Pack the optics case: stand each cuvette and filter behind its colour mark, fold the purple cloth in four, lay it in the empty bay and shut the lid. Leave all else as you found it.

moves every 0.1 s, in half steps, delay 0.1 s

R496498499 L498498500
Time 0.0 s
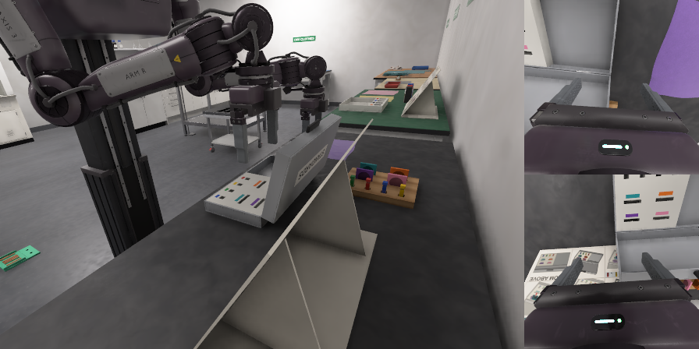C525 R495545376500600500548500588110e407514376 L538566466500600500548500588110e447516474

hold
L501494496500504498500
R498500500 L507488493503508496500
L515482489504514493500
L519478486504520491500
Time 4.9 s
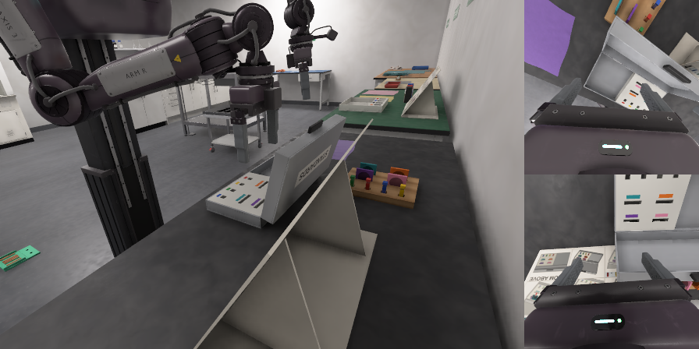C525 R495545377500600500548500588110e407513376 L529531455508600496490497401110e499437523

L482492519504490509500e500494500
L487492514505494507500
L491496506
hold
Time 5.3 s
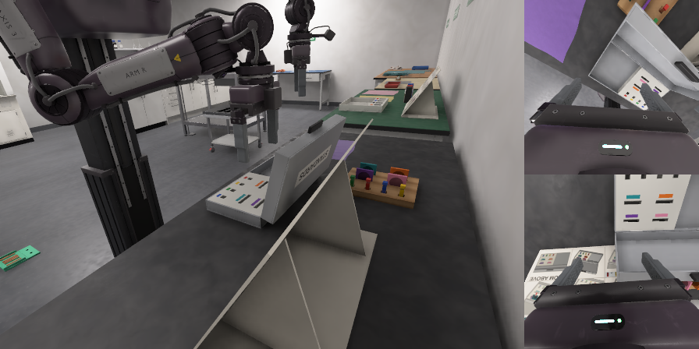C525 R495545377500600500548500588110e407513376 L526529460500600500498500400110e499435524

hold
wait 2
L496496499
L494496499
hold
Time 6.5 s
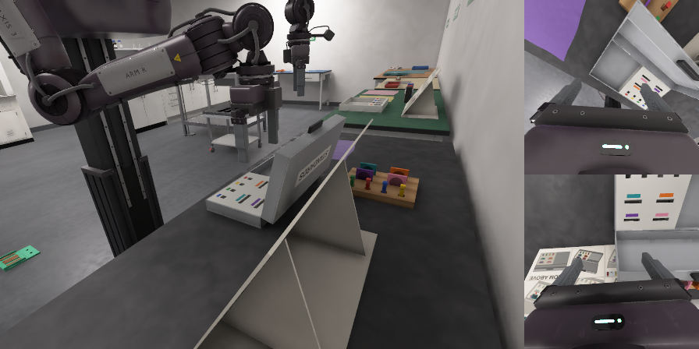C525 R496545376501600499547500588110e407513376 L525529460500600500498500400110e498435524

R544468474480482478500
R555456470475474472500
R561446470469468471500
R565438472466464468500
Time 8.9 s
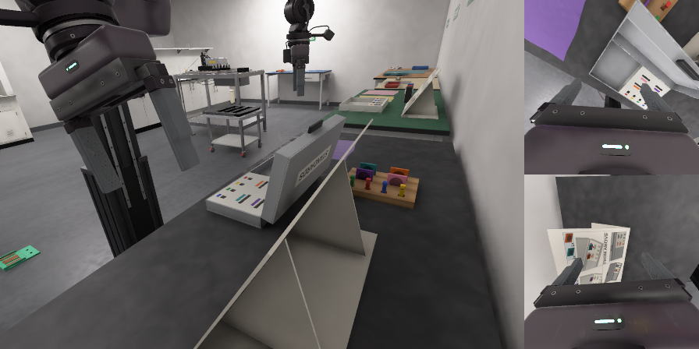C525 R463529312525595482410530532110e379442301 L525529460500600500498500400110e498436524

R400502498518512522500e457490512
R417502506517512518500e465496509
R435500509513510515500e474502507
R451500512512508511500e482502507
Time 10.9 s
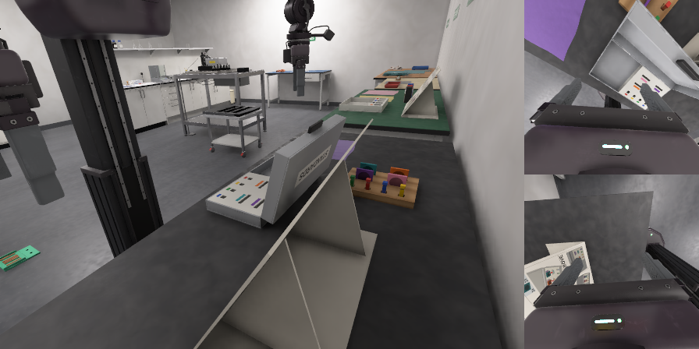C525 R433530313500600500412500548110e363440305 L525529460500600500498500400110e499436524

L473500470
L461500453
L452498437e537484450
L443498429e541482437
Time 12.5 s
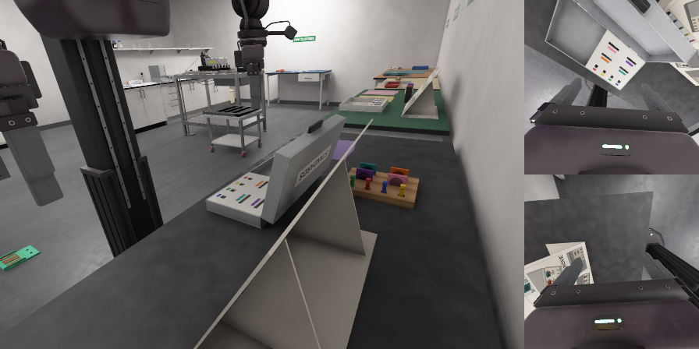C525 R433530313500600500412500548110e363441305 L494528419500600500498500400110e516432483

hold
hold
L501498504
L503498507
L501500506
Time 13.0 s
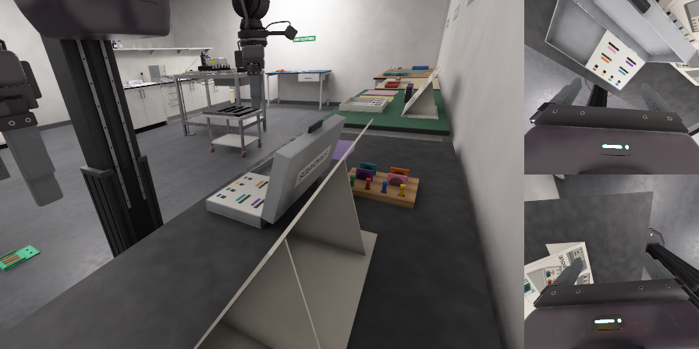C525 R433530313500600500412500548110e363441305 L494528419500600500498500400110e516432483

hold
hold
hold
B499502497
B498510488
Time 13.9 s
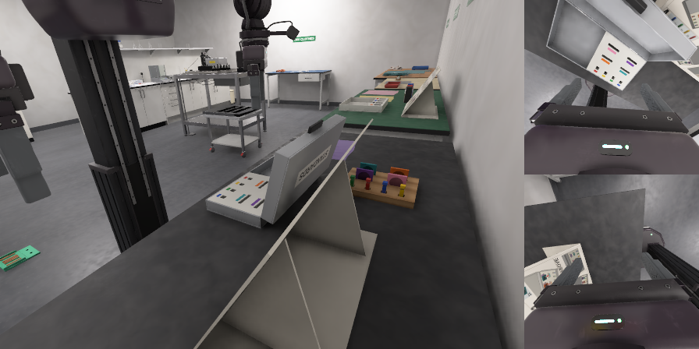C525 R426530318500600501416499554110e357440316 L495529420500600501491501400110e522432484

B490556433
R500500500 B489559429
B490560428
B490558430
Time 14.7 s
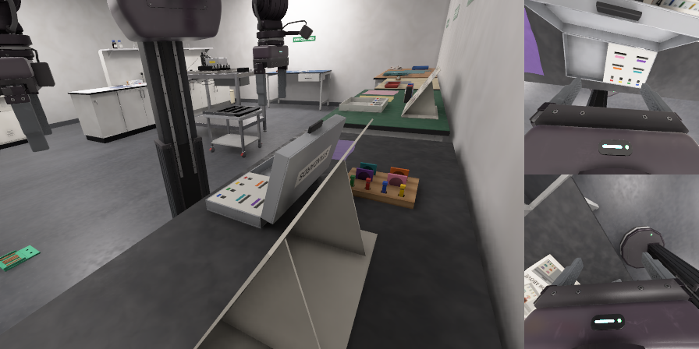C525 R402530362500600500444500583110e336441386 L505529428500600500452500412110e554432475

B496518477
B498507491
hold
hold
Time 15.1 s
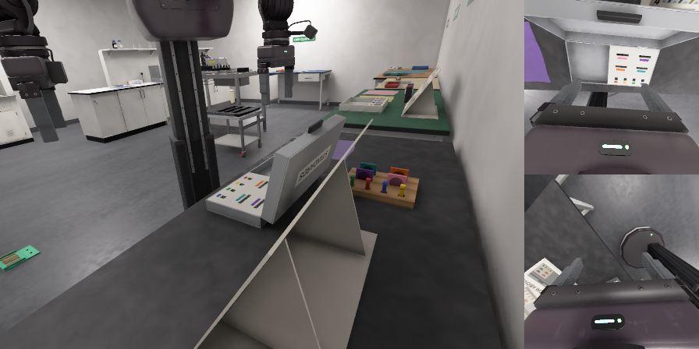C525 R399529371500600500451500587110e335441400 L508529429500600500446500416110e559432472

hold
hold
hold
hold
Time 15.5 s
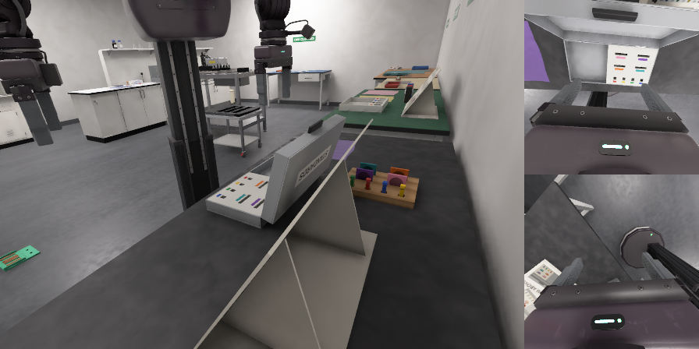C525 R398530370500600501451500587110e335441400 L506529428500600500446500416110e559432472

hold
hold
hold
hold
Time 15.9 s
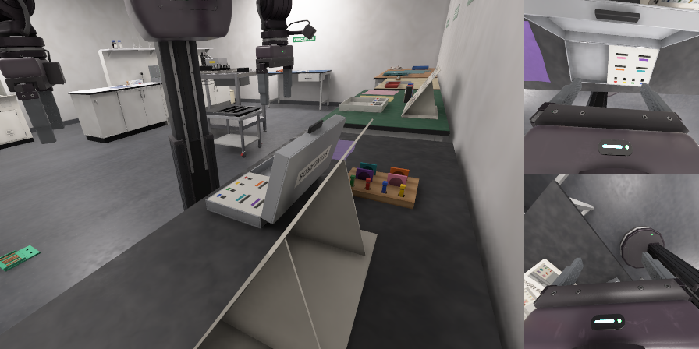C525 R399530370500600500450500587110e335441400 L507529429500600500446500416110e559432472

R501504504e503506496 L501506504e500508500
R501516504e503518495 L501518504e500520500
R502528502e503530495 L501530504e500532498
R502540502e505536495 L502540502e498538498
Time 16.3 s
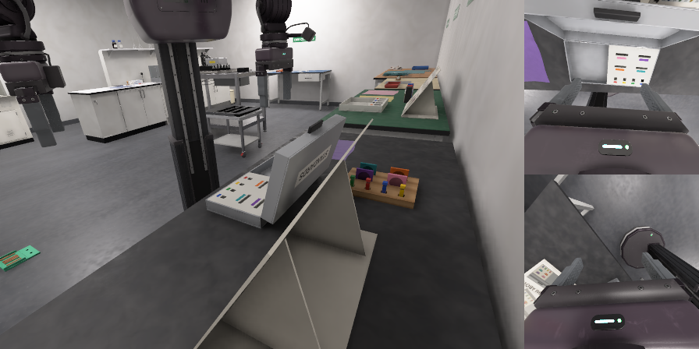C525 R398532371500600500450500587110e335442400 L507531429500600500446500416110e559434472

R500550502e505540495 L500550502e499546496
R500546500e503542495 L500548502e498548498
R499544504e503544496 L501544504e500546498
R501536504e503538496 L501538504e500538500
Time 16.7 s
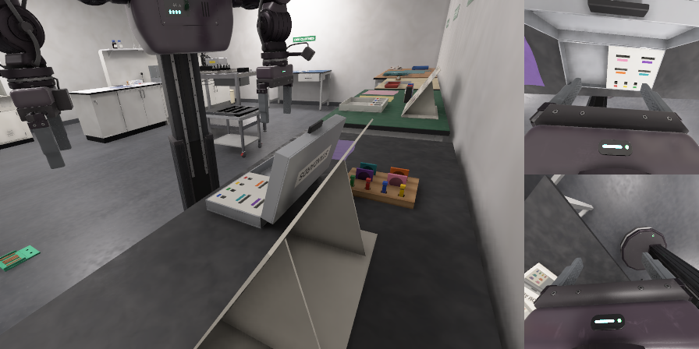C525 R398542370500600501450499587110e335451400 L507541429500600500446500416110e559444472

R499534504e503534496 L501534504e500536500
R502534502e503536496 L502534502e498538498
R499534504e503536496 L500534502e498538498
R500534502e503536496 L500536502e498538498
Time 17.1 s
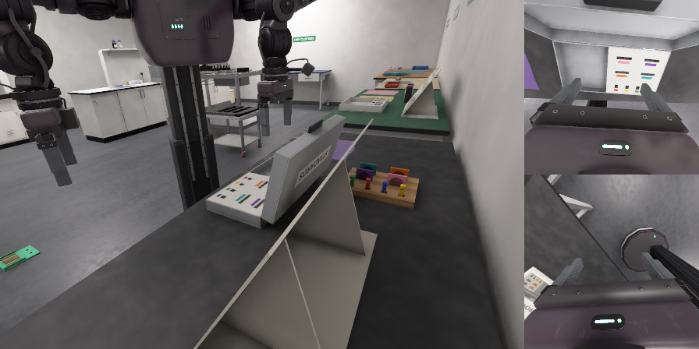C525 R398552370500600500450500587110e335462400 L507550429500600500446500416110e559455472

R502538502e503538495 L502540502e500540500
R502538502e503540495 L501540504e500540500
R501538504e503540496 L501538504e500540500
R499538504e503540496 L500538502e500540498
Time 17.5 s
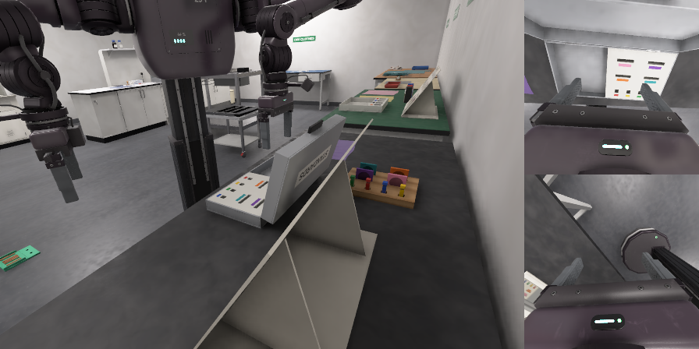C525 R399561370500600500450500587110e335471400 L507559429500600500446500416110e559463472

R500532502e503536496 L500534502e498538498
R500524502e502534498 L500526502e500532500
R502512502e502524498 L502512502e500520502
L501502504
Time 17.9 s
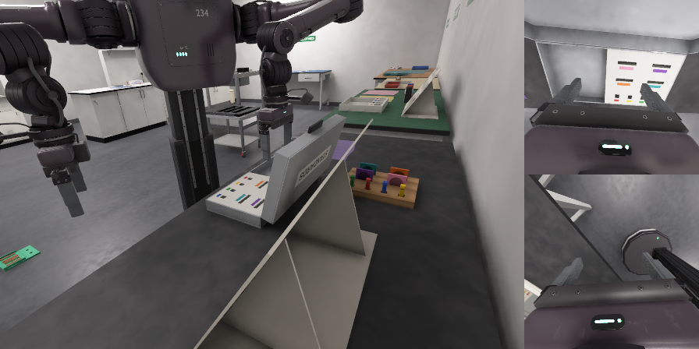C525 R398567370500600500450500587110e335478400 L507566429500600500446500416110e559470472

hold
hold
hold
L500498502500500500460
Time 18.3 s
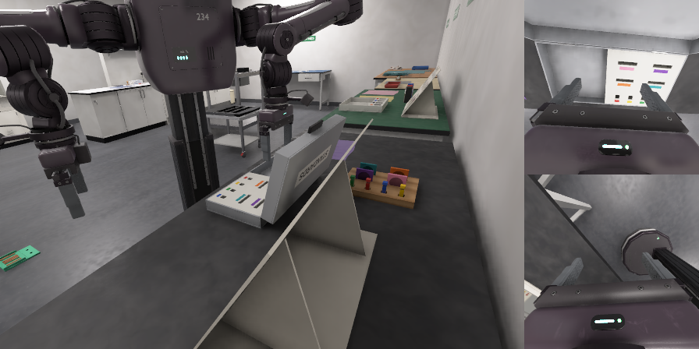C525 R398567370500600500450500587110e335478400 L507566429500600500446500416110e559470472

R500508502 L503490505500500500460
R500518502 L506476509500500500460e498474508
R500530502498500500500 L511452515e501452523
R498538502 L517430518e504438540
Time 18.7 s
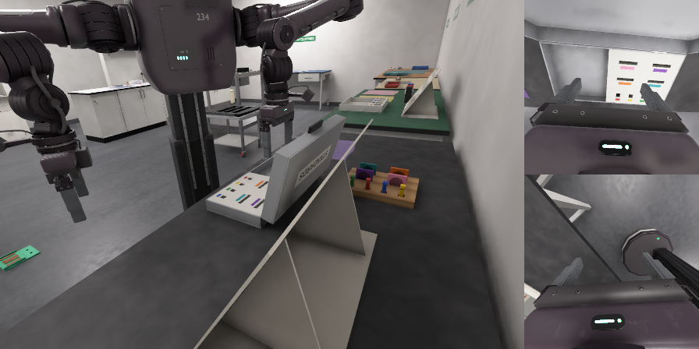C525 R398570370500600500450500587110e335479400 L508562430500600500446500416110e559467473

R496532501 L527414520500500500460e501432553
R496520499 L537408518500500500460e497430565
R498508500 L553412513500500500460e494436570
L567420503500500500465e493452566
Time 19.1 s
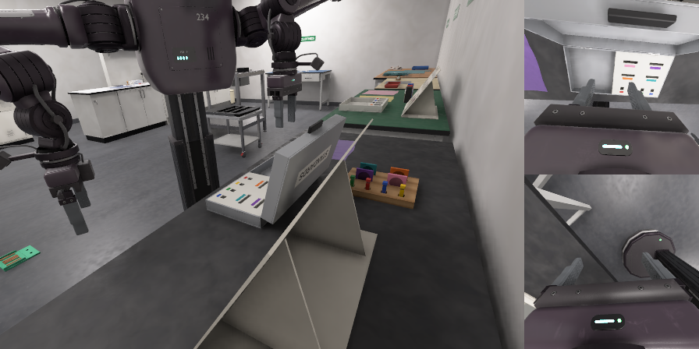C525 R397577370500600500451500587110e336479399 L514543433500600500446500416053e560453485

L581436494e495472554
L590454488e492478537
L597478483e494486519
L602500482
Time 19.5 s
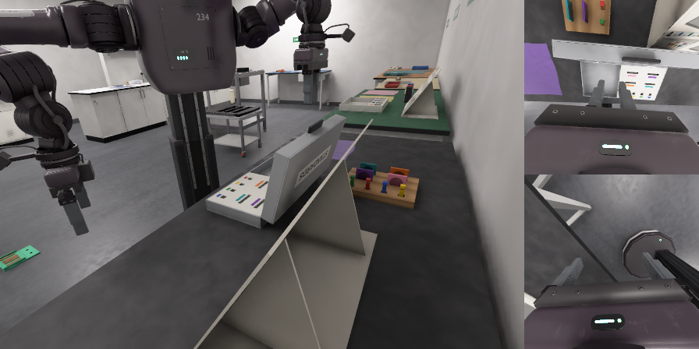C525 R397577370500600500450500587110e336479399 L535530430500600500446500416026e558445499

L599524484
L593544486
L583564492
L571576500
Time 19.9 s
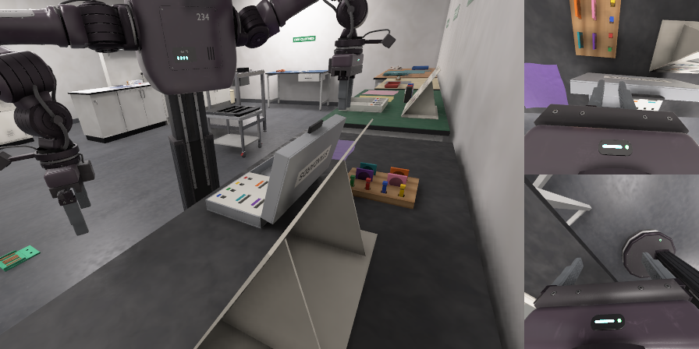C525 R398577370500600500450500587110e336479399 L554537427500600500446500416026e560448499

L560586506e519554488
L549594512e520566490
L537598520e517566495
L528596522498498500500e514566501
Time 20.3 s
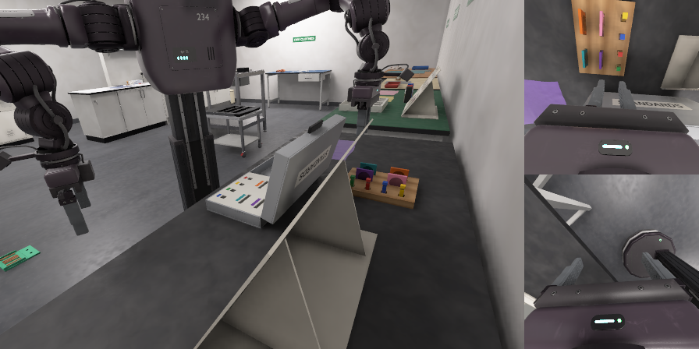C525 R398577370500600500450500587110e336479399 L567557428500600500446500416026e563459497

L518590522e511562504
L511578518e507552497
L505554513e502532490
L501532506e501520494
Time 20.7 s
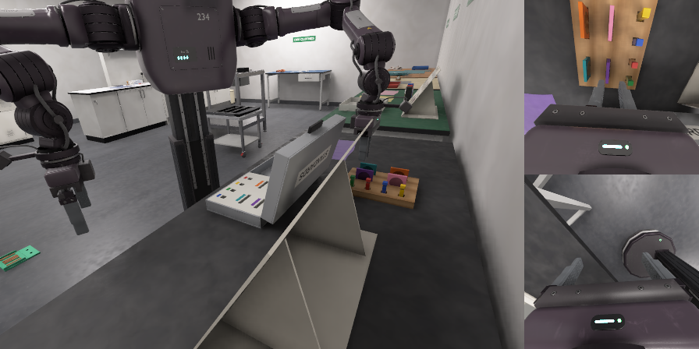C525 R398577370500600500450500587110e336479399 L571576432500600500447500415026e566471498

R498500502 L498514502
hold
hold
hold
hold
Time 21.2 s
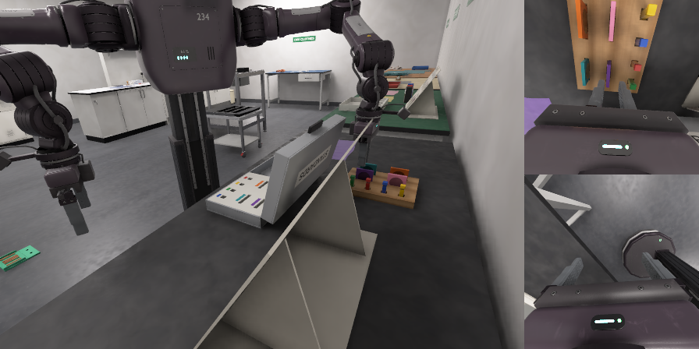C525 R397577370500600500450500587110e336479399 L571578432500600500447500416026e566474498

hold
hold
L498498502
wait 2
L505506503
L511516504
L511530504
L509538504500500498500
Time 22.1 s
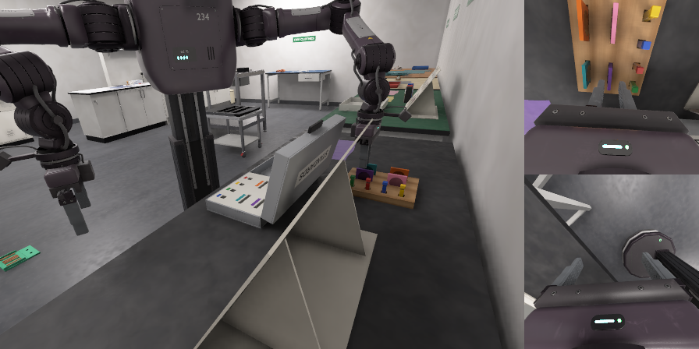C525 R397577370500600500450500587110e336479399 L572582433500600500447499415026e566475497

L505534503
L500524502500500500500
L500510502
hold
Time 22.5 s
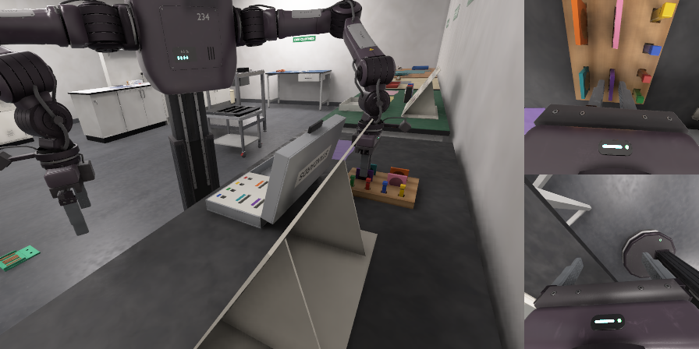C525 R398577370500600500450500587110e336479399 L573588433500600500447500416026e566477495

hold
L498498502500500500474
hold
hold
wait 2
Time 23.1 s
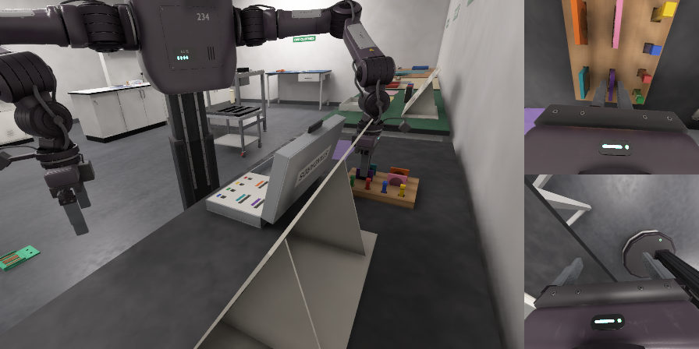C525 R398577370500600500450500587110e336479399 L573588433500600500447500416007e566478495

hold
hold
hold
L500488502
L500472502
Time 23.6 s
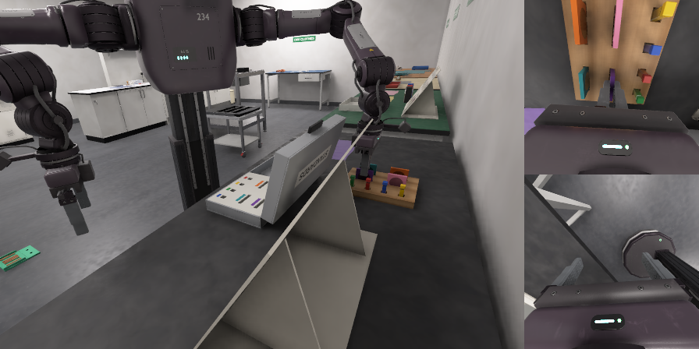C525 R398577370500600500450500587110e336479399 L573587433500600500446500416006e566477495

L500446502
L498426500500498500500
L495414493500492500500
L493412484500486500500
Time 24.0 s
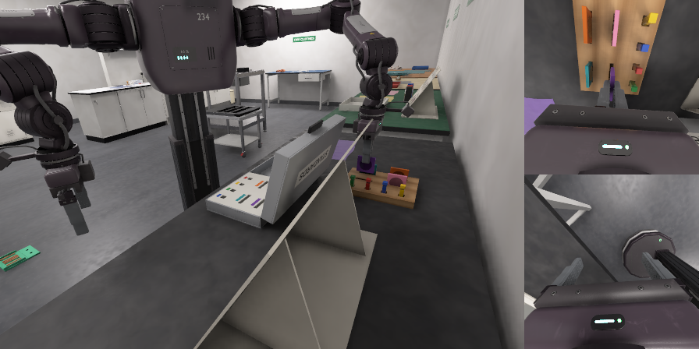C525 R398577370500600500450500587110e336479399 L573575432500600500448500415006e566474499

L487424473502476500500e496468481
L479434463502468500500
L473434464500464500500
L463430470500462500500e491464474
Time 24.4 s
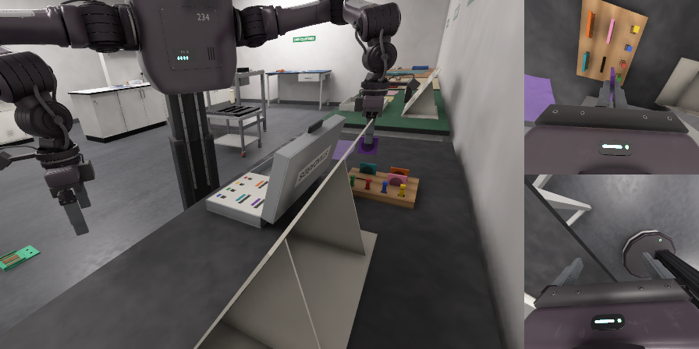C525 R398577370500600500450500587110e336479399 L569556425500600500469500405006e565467496

L455428479500462500500e487450475
L449426481500464500500e482442476
L442430486500464500500e480444478
L439432490500462500500e477444481
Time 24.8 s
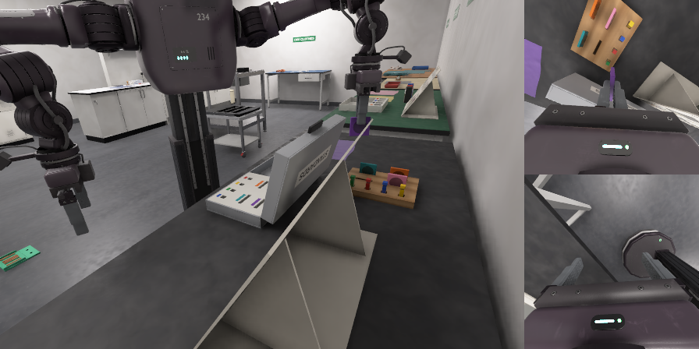C525 R397577370500600500450500587110e336479399 L559542420501600500494500400006e563458493

L435438491500462502500e475446483
L430444492500464502500e473450480
L426456493500464500500e472452476
L420466490500462500500e475464472
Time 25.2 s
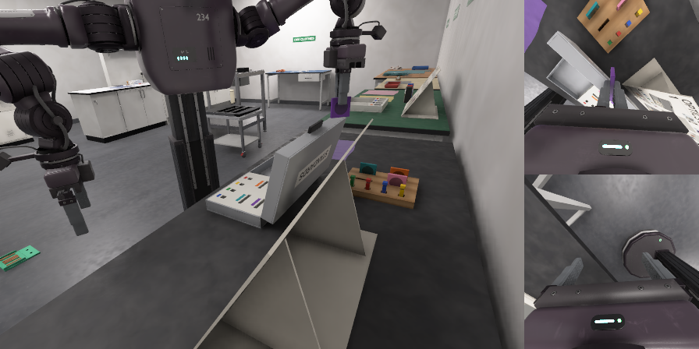C525 R397577370500600500450500587110e336479399 L544529418501600500522500402006e558446490

L418480489500462502500e478478467
L419494488500462502500e475476464
L418510483500464500500e475484452
L416528481500464500500e479502441
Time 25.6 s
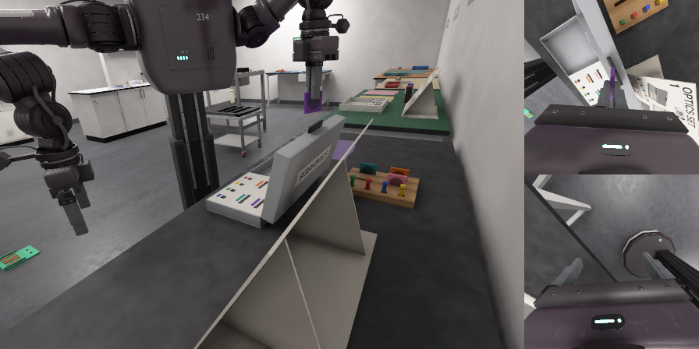C525 R397577370500600500450500587110e336479399 L524527414501600500552500414006e551438481

L419548477500464502500e481518431
L426562475500466502500
L432574472498470502500
L440580472498472500500
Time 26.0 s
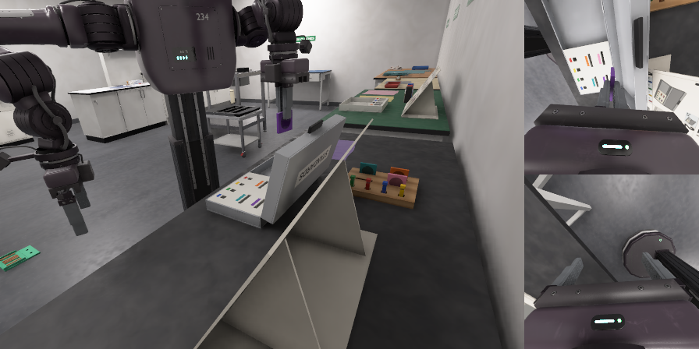C525 R397577370500600500450500587110e336479399 L507540408500600501572500430006e546444465

L449586471498474500500
L453588472498478502500
L459588473500480502500
L464584474500482500500
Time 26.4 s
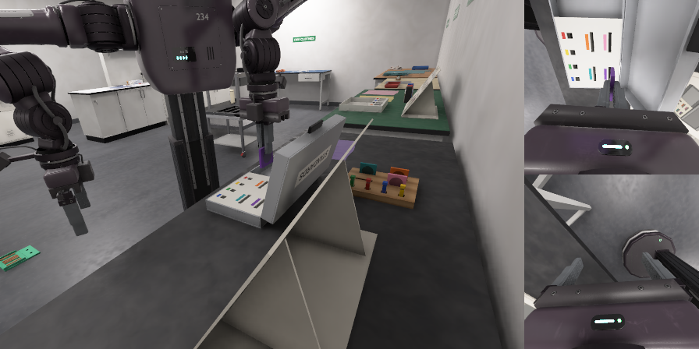C525 R397577370500600500450500587110e336479399 L497558402500600501582500442006e542453453

L475574481498488500500
L486560489498494500500
L496544499
L502528502
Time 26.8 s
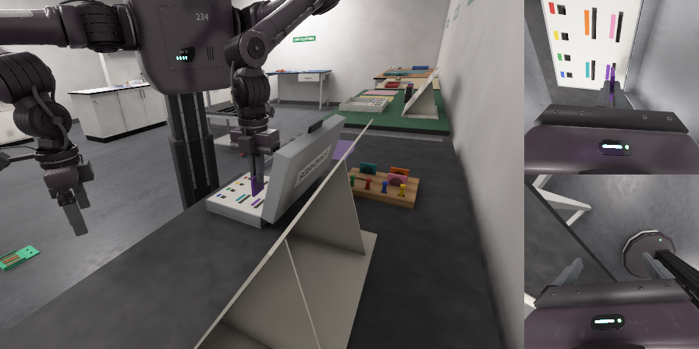C525 R397577370500600500450500587110e336479399 L492573398500600501586500449006e536465444

L502514502
hold
hold
hold
hold
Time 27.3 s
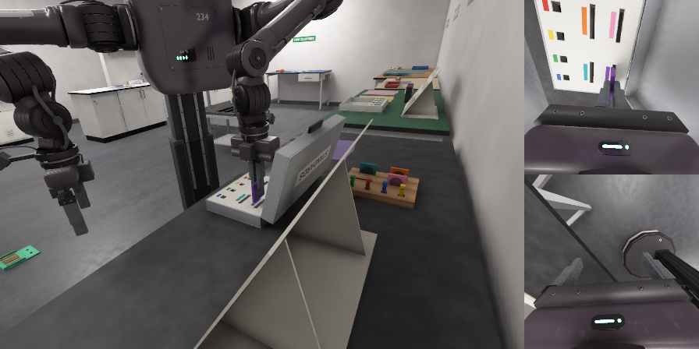C525 R397577370500600500450500587110e336479399 L492576398500600500586500449006e536468443

hold
L503498505
hold
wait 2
L502504502
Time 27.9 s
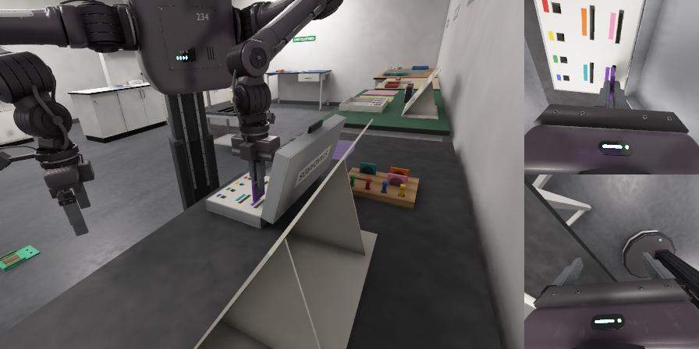C525 R397577370500600500450500587110e336479399 L492576398500600500586500449006e536468444

L504508501500502500500
L504512501500504500500
L504510501498506500500
L504506503
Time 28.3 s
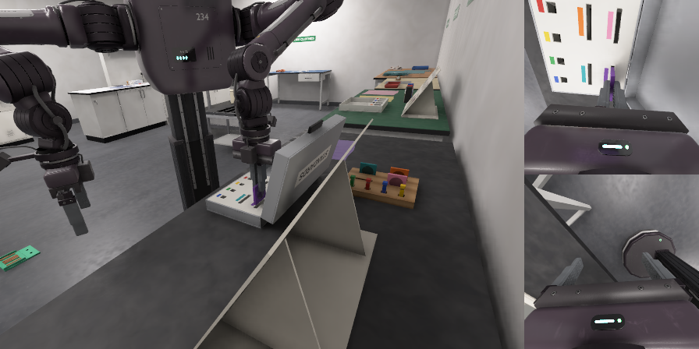C525 R397577370500600500450500587110e336479399 L493578397500600501585500447006e536469443

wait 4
L500498502
hold
hold
L500500502
L498500502e491496494
